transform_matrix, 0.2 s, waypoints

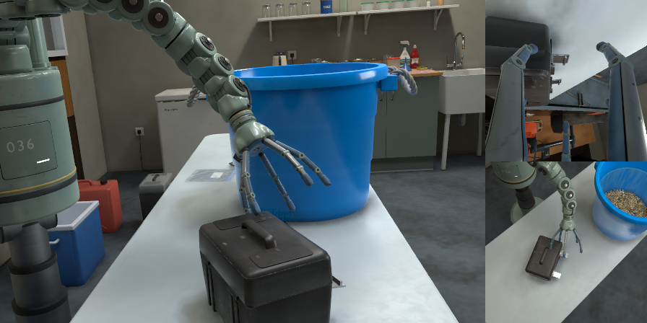R 598 371 188, 63 -3 -77, 70 45 56, 182, tips 0 -96 193, 95 -31 192, 59 81 191, -59 81 192, -95 -31 191. Camera 1245 -320 531, -73 64 -25, 67 74 -7
matrix: -0.328 0.700 0.635 0.598 0.895 0.445 -0.029 0.371 -0.303 0.558 -0.772 0.188; gripper: 0.182; thumb: 0.000 -0.096 0.193; index: 0.095 -0.031 0.192; middle: 0.059 0.081 0.191; ring: -0.059 0.081 0.192; little: -0.095 -0.031 0.191

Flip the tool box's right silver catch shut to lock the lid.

matrix: -0.344 0.710 0.614 0.593 0.902 0.433 0.005 0.387 -0.262 0.555 -0.789 0.203; thumb: 0.000 -0.100 0.192; middle: 0.059 0.081 0.192
